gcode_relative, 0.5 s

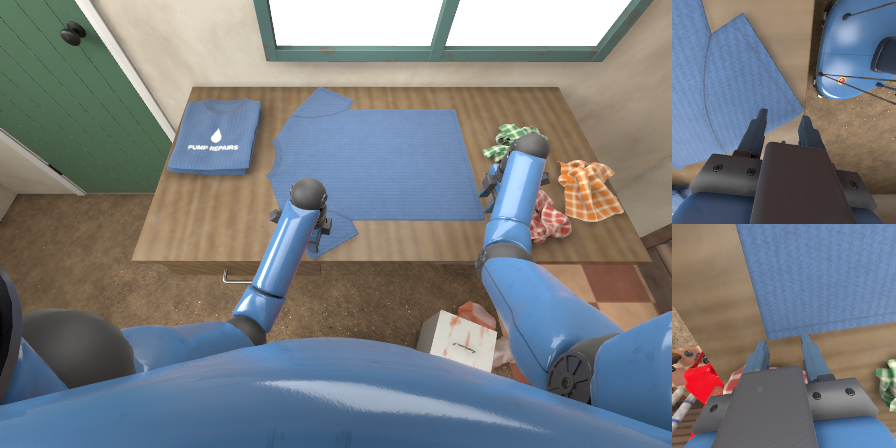R 590 -428 859, 0 0 -100, 100 6 0, 46. L 442 75 859, 0 0 -100, -99 16 0, 46. Base. Camera 95 3 1605, 47 2 -88, 4 -100 0

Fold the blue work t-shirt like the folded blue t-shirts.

T1 G91 G1 X0.5 Y5.7 Z-37.1
T2 G91 G1 X0.7 Y1.2 Z-37.6
